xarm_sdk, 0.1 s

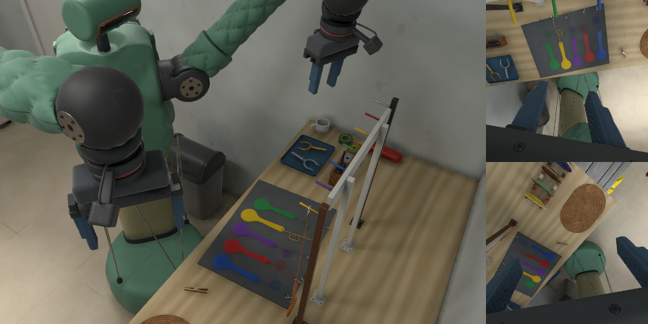R 881 33 671, 0 0 -100, 0 -100 0, 110. L 583 472 654, -8 -4 -100, 29 -96 1, 44. Camera 1256 73 1120, -70 22 -68, 30 95 0
right.set_servo_cartesian([881.4, 33.5, 671.4, 179.8, 0.1, 0.1])
right.set_gripper_position(850)
left.set_servo_cartesian([583.3, 471.9, 654.1, 179.4, 5.1, 16.9])
left.set_gripper_position(343)

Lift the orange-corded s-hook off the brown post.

right.set_servo_cartesian([881.0, 34.1, 671.7, 179.9, 0.1, 0.1])
left.set_servo_cartesian([625.2, 443.5, 633.1, 179.2, 6.6, 21.9])
